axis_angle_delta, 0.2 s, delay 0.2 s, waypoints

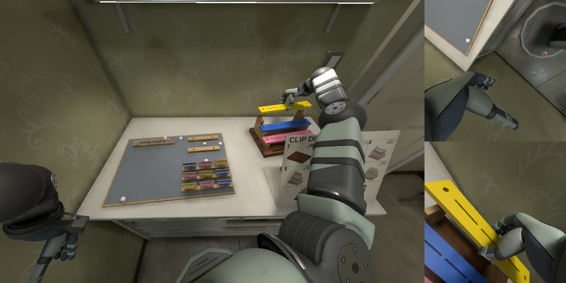R 539 -654 191, 1 2 -100, 98 -21 1, 40, tips 15 12 105, 18 64 106, 3 64 106, -11 76 102. L 267 251 225, -71 44 -55, -62 0 79, 81, tips 13 10 103, 18 -89 104, 3 -90 105, -11 -90 102. Base. Head -26 47. Camera 128 -31 606, 61 -30 -73, -43 -90 0

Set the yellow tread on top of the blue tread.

right position: -0.2 -0.4 -0.1; rotation: 0.46 0.17 -0.87 0.4; gripper: 2.6; thumb: 0.0 1.0 -0.1; index: 0.0 -0.4 -0.1; middle: 0.0 -0.7 -0.1; ring: 0.0 0.0 0.0
left position: -0.1 -0.4 0.1; rotation: 0.65 -0.67 -0.35 0.4
base: 0.0 -0.1 -0.1
